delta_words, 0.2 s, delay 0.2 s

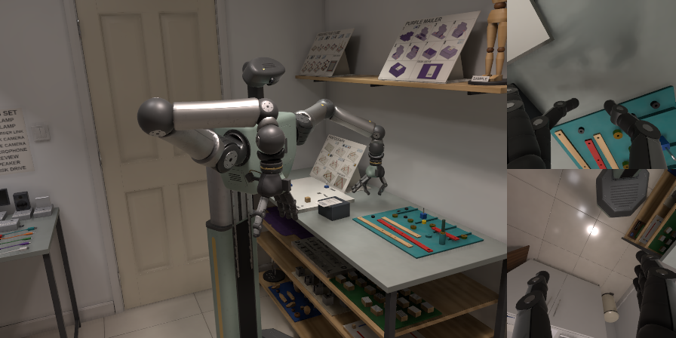R 32 450 1050, 0 100 0, 63 1 77, 126, tips 0 -75 145, 23 74 147, 0 74 147, -23 74 147. L 578 709 1975, -3 100 1, 99 3 -14, 37, tips 0 28 145, 23 -103 129, 0 -27 146, -23 -102 129. Base. Camera 800, -1 27 96, 100 5 0

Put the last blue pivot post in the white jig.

R left 1 near 1 tipaway 0 L left 1 up 1 tipaway 0 open 1t500500500i500500500m500500500r500500500 B553474415
